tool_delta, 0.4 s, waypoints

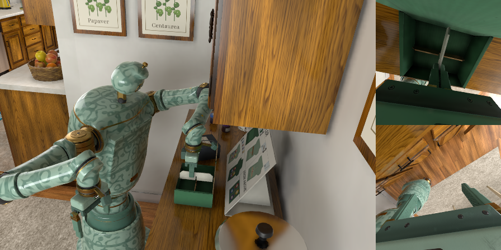R -266 729 720, 0 100 0, -47 0 -88, 110. L 46 772 1037, 1 100 1, -13 1 -99, 2. Base. Camera 859, 2 47 88, 100 -4 0

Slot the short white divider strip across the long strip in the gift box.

R499500500500500500500 L501500508500500500498
